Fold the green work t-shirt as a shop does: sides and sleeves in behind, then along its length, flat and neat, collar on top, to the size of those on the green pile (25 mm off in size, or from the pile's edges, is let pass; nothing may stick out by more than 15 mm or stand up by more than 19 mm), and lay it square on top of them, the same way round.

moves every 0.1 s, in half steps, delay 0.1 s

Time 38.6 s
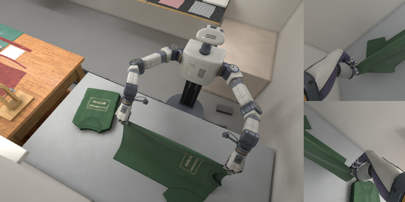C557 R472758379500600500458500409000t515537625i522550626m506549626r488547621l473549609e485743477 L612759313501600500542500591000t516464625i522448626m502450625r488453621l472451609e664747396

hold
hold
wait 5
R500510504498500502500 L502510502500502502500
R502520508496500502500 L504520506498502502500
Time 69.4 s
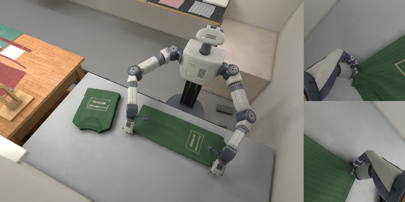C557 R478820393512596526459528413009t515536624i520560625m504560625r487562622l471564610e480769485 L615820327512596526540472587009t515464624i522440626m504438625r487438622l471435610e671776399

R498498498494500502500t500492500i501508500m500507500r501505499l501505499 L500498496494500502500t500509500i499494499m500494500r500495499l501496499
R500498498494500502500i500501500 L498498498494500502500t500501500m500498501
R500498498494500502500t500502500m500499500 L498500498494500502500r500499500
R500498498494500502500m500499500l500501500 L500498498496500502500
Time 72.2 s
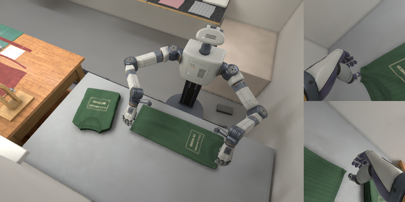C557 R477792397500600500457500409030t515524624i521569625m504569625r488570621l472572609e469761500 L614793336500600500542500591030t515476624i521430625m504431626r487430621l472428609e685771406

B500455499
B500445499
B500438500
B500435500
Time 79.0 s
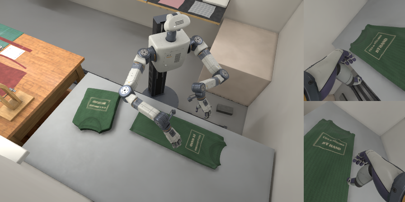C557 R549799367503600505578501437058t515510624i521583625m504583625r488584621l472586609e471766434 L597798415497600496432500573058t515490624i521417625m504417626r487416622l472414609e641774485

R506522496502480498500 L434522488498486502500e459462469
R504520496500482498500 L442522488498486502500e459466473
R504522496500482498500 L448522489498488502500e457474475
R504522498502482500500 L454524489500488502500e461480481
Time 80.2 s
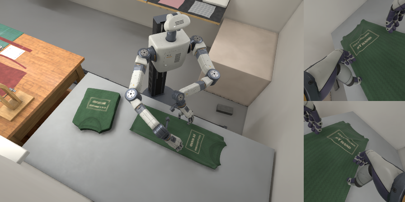C557 R551811365503600508595500468058t515510624i521583625m504583625r488584621l472586609e480771433 L572811409495600493416500554058t515490624i521417625m504417626r487416622l472414609e620764475

hold
hold
hold
R500502500 L500502500
R500506500 L500506500
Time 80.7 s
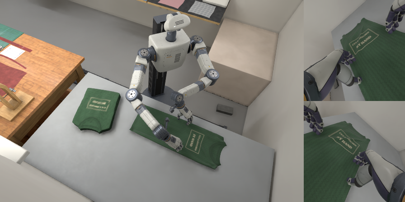C557 R551812365503600508595500469058t515510624i521583625m504583625r488584621l472586609e481771433 L572812409495600492415500553058t515490624i521417625m504417626r487416622l472414609e620763475

R500510500 L500510500
R500512498 L500510500
R500512498 L500512500
R500512500 L500512500
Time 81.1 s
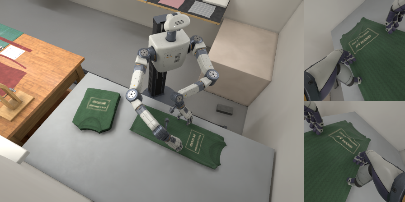C557 R551814365503600508595500469058t515510624i521583625m504583625r488584621l472586609e481772433 L572814409495600492415500553058t515490624i521417625m504417626r487416622l472414609e620765475

R500512500 L500512500
R500512500 L500512500
R500512500 L500512500
R500512500 L500512500
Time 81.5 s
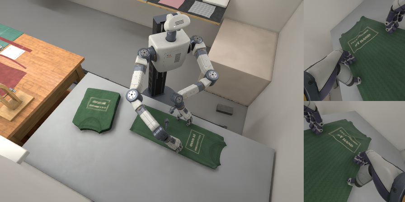C557 R551816365503600508595500469058t515510624i521583625m504583625r488584621l472586609e481773433 L572817409495600493415500553058t515490624i521417625m504417626r487416622l472414609e620766475

R500512500 L500512500
R500512500 L498512500
R500512500 L498512500
R500512500 L500512500
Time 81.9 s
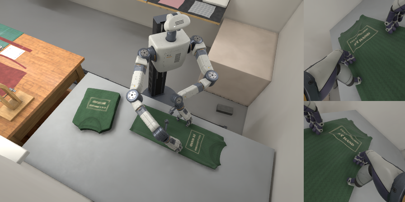C557 R551819365503600508595500469058t515510624i521583625m504583625r488584621l472586609e482774433 L571819409495600493415500553058t515490624i521417625m504417626r487416622l472414609e619767475

R502510500 L500510500
hold
hold
hold
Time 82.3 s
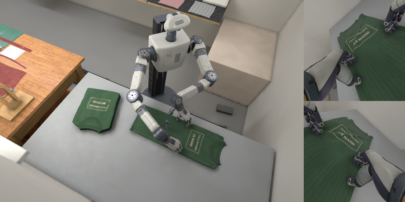C557 R551820365503600508595500469058t515510624i521583625m504583625r488584621l472586609e482775433 L571820409495600492415500553058t515490624i521417625m504417625r487416621l472414609e619768475

hold
R500504498m500501500 L500504500m500499499
R500506500 L500506500
R500508500r500500501 Lm500499500
L502506500r501499500
R500508500
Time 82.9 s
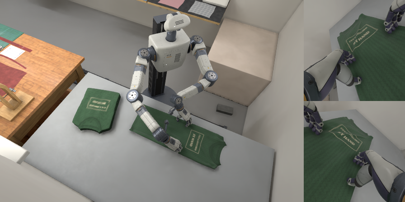C557 R551821365503600508595499469058t515510624i521583625m504583625r488584622l472586609e482775434 L571821409496600492415500553058t515489624i521417625m504417625r488416621l472414609e619768475

L502508498
Rr499499500 L500508498
R500510500 Lr499499500
Ri500500501
Lm499499501
Rm500502501 Lt500501500
Ri501501500r500500499 Lr500500501
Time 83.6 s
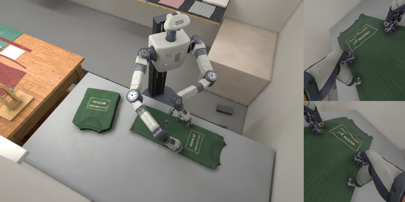C557 R551821365503600507595499469058t515510624i521583626m504583625r487584621l472586609e482775434 L571821409496600492415501553058t515489624i521417625m504417625r488416622l472414609e619768475

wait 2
Lm500499501
Rt500506501i500496500m500496501r500495500l500494500 Lt500495500i500505500m500504500r500505500l500505500
Rt500506500 Lm500505500
Rt500505500i500496500m500495500r500495501l500494500 L500510500t500495500i500505500l500505500
R498512498t500504500i500495500m500495500r500495501l500494500 Lt500496500i500505500m500505500r500505499l500505500
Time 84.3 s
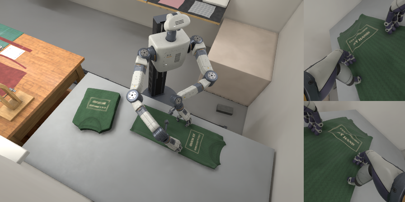C557 R551821365503600507595499469050t515514625i521580626m504580625r487580621l472580609e482775434 L571821409496600492415501553051t515486624i521421625m504420625r488420622l472419609e619768475

Rt500504500i500495500m500495500r500495500l500494500 Lt500496500i500505500r500505500l500505500
Rt500504500i500494500m500495500r500495500l500494500 Lt500496500i500505500m500504500r500505500l500505500
Rt500505500i500494500m500495501r500495500l500494500 Lt500496500i500505500m500504501r500505500l500505500
Rt500505500i500493500r500495500l500494500 Lt500495500i500505500m500504501r500505500l500505500
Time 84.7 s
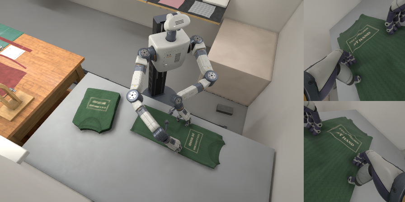C557 R551821365503600507595499469043t515516625i521574626m504574625r487574622l472572609e482775434 L571821409496600492415501553044t515484624i521427625m504424625r488425622l472425609e619768475

Rt500505500i500493500m500496501r500495500l500495500 L500510498i500505500m500504501r500505500l500505500
Rt500506500i500493500m500495500r500495500l500495500 Lt500501500i500505500m500504500r500505500l500505500
Rt500506500i500493500m500495500r500495500l500495500 L500510498i500505500m500505500r500505500l500505500
R498510500t500506499i500493499m500495500r500495500l500495500 Li500505500r500505500l500505500
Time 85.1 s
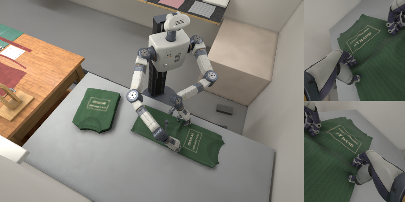C557 R551821365503600507595499469031t515521625i521566626m504568625r487568622l472566609e482775434 L571821409496600492415501553037t515483624i521432625m504429625r488431622l472432609e619768475

Rt500507499i500492499m500496500r500494500l500495500 Lt500501500i500505500m500504501r500505500l500505500
Rt500507499i500493499m500496500r500494500l500495500 Li500505500m500504501r500505500l500506500
R498510498m500496501r500494500l501495500 Li500505500m500504501r500505500l500506500
Rt499505500i500495500m500496501r500494500l501495500 Li500505500m500504500r500505500l500506500
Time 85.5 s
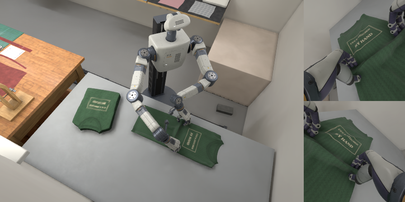C557 R551821365503600508595500469020t516526624i522559625m504562625r487561622l472559609e482775434 L572821409496600492415501553031t515483624i521438626m504435625r488436622l472439609e619768475

Rt499505500i499495500m500496500r500494500l500495500 Li500505500m500504500r500505500l501506500
R498512498t499505500i499495500m500495500r500494500l500495500 Li500506500m500504501r500505500l501506500
Rt500506500i500494500m500496500r500494499l500495500 Li500506500m500503501r500505500l500506500
Rt500507500i500494500m500496501r500493499l500495500 Li500506500m500504501r500505500l500506500
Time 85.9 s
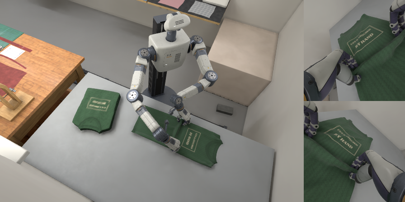C557 R551821365503600508595500469012t515529625i521555626m504557625r487555622l472553609e482775434 L572821409496600492415501553026t515483624i521444626m504440625r488442622l472446609e619768475

Rt500505499i500493498m500496500r500494499l500496500 Li500507499m500504500r500506500l500505500
Rt499502499i500493498m500495500r501494500l500497500 Li500507498m500504500r500506500
R498512498i500496499m500495500 Li500506498m500504500r500506500
Rm500495500 Lm500503501r500506499
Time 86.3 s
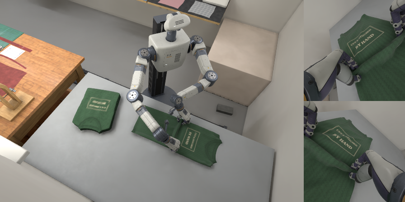C557 R551820365503600508595500469009t516527625i522550626m504553625r487549622l472549609e482775434 L572821409496600492415500553020t515484624i521452625m504446624r488448622l472451610e619769475

Rm500495500 Lm500503501
Rt499506499m500499499 Lm500503501
Rt501523493i498489495m500496497 Lm500504500
R496512498502500500500t503537485i497481491m501492495 Lm500504500
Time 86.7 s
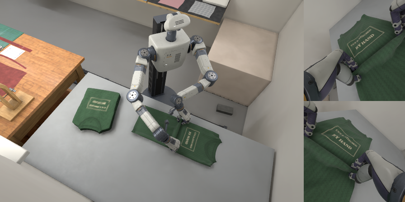C557 R551821365503600508595500469007t516528625i521550625m504551625r488547622l472549609e482775434 L572821409496600492415500553018t516484624i521453624m504450625r488452621l472451609e619768475

R498510498t505545478i497476488m501489494 Lt499491500i500497501m499500500
Lt501474496i499505498m500502499
Rm500488494 Lt503459488i498514493m500507496
R500512498t505544478i496476487m500487494 Lt504454480i497521489m501511494
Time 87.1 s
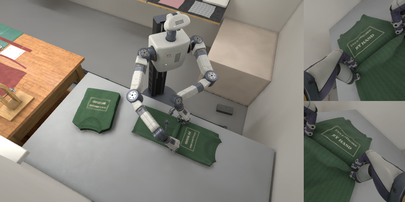C557 R551820365503600508595499469004t516531624i521549625m504551625r488548622l472549609e482775434 L571821409495600492415500553005t517472624i521453624m504451624r488452621l472451609e619769475

Lt504460481i497521489m501512494
Rt505545477m502487493 Lt504461481i497522488
Lt504460481m500512495
hold
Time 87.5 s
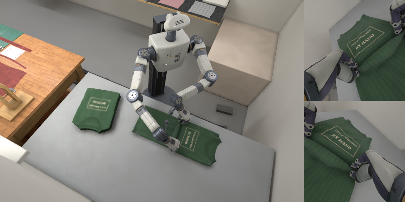C557 R551820365503600508595499469003t517532625i522550626m506550626r488548622l472549609e482775433 L571821409495600492415500553002t517470624i521454624m506453624r488452621l472451609e619769475

R498512498 Lt504459480
Lt504458480
hold
hold
hold
R500510498
hold
hold
R498512498
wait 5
R500510498
hold
hold
R498512498
hold
hold
R500504498 L502502498
R500494498 L502492498
